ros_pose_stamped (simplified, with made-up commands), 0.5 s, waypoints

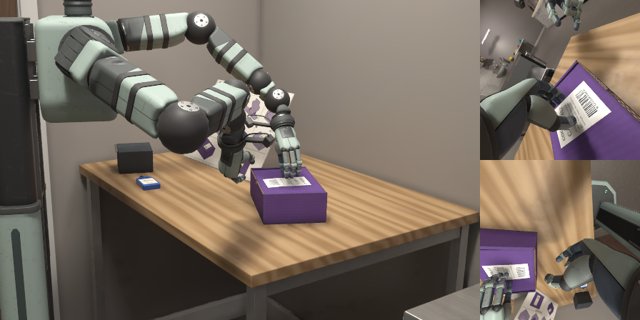R 428 -96 910, 60 72 -35, -50 0 -87, 18, tips 13 18 104, 12 61 106, 5 36 62, -8 34 55. L 556 10 868, 6 -2 -100, -2 100 -3, 36, tips 12 -14 105, 18 -63 105, 4 -64 105, -10 -64 102. Base. Camera 104 -1508 1307, 21 95 -25, 98 -21 1
right_pose: {position: {x: 0.4280, y: -0.0957, z: 0.9099}, orientation: {x: -0.703, y: 0.425, z: -0.088, w: 0.564}}
right_gripper: {position: 0.0179}
right_thumb: {thumb_x: 0.0125, thumb_y: 0.0181, thumb_z: 0.1040}
right_index: {index_x: 0.0125, index_y: 0.0611, index_z: 0.1056}
right_middle: {middle_x: 0.0054, middle_y: 0.0362, middle_z: 0.0620}
right_ring: {ring_x: -0.0081, ring_y: 0.0341, ring_z: 0.0554}
left_pose: {position: {x: 0.5565, y: 0.0105, z: 0.8679}, orientation: {x: -0.008, y: 1.000, z: -0.012, w: 0.028}}
left_gripper: {position: 0.0363}
left_thumb: {thumb_x: 0.0122, thumb_y: -0.0145, thumb_z: 0.1046}
left_index: {index_x: 0.0176, index_y: -0.0632, index_z: 0.1052}
left_middle: {middle_x: 0.0036, middle_y: -0.0635, middle_z: 0.1055}
left_ring: {ring_x: -0.0102, ring_y: -0.0641, ring_z: 0.1021}
base: {forward: 0.0000, left: 0.0000, turn_left: 0.000}

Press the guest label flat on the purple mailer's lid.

right_pose: {position: {x: 0.4301, y: -0.0948, z: 0.9093}, orientation: {x: -0.704, y: 0.425, z: -0.088, w: 0.562}}
right_thumb: {thumb_x: 0.0126, thumb_y: 0.0182, thumb_z: 0.1040}
right_index: {index_x: 0.0124, index_y: 0.0608, index_z: 0.1056}
right_middle: {middle_x: 0.0054, middle_y: 0.0363, middle_z: 0.0622}
right_ring: {ring_x: -0.0081, ring_y: 0.0341, ring_z: 0.0556}
left_pose: {position: {x: 0.5540, y: 0.0117, z: 0.8486}, orientation: {x: -0.008, y: 1.000, z: -0.014, w: 0.026}}
left_thumb: {thumb_x: 0.0121, thumb_y: -0.0145, thumb_z: 0.1046}
left_middle: {middle_x: 0.0037, middle_y: -0.0635, middle_z: 0.1055}
left_ring: {ring_x: -0.0103, ring_y: -0.0640, ring_z: 0.1021}
base: {forward: -0.0002, left: 0.0000, turn_left: 0.000}
